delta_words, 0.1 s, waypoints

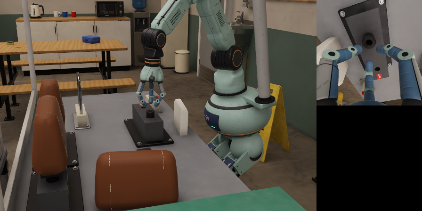R -28 419 1303, -4 100 -2, -87 -3 49, 34, tips 0 -25 146, 21 13 146, -22 13 146. Base. Camera 566, 0 31 95, 100 -1 0

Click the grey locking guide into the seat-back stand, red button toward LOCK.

R right 1 up 13 away 71 tipnear 10 ccw 1 tipleft 13 open 14t500493501i506503501m495503501 B499500500
